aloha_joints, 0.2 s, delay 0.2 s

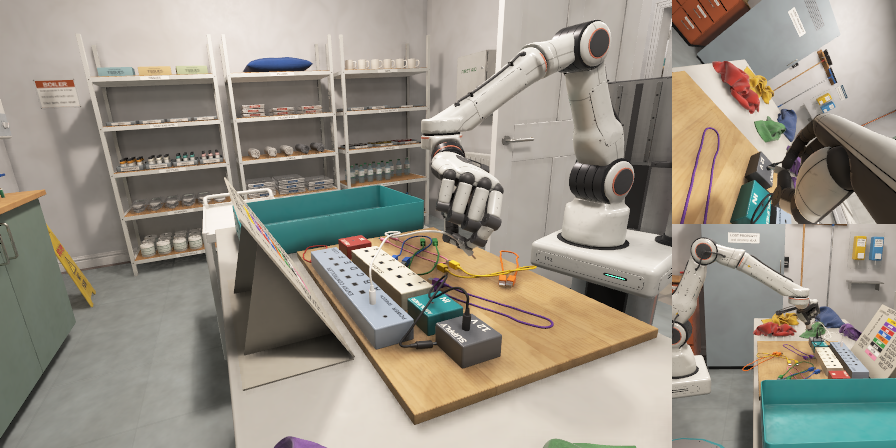R joints 16 16 104 -91 -66 65, 695 29 146, 47 15 -87, 30 90 31, 0, tips 25 58 155, 25 84 156, 9 63 92, -14 60 82, -31 58 74. Torso joints 390. Base. Camera 1209 407 388, -53 -80 -29, -82 57 -6
[0.274, 0.279, 1.810, -1.583, -1.149, 1.126, 0.00, 0.025, 0.058, 0.155, 0.025, 0.084, 0.156, 0.009, 0.063, 0.092, -0.014, 0.060, 0.082, -0.031, 0.058, 0.074, 0.390, 0.000, 0.000, 0.000]

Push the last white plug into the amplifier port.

[0.255, 0.281, 1.866, -1.424, -1.029, 0.575, 0.00, 0.028, 0.076, 0.144, 0.029, 0.067, 0.147, 0.009, 0.063, 0.092, -0.014, 0.060, 0.081, -0.031, 0.059, 0.073, 0.390, 0.000, 0.000, 0.000]
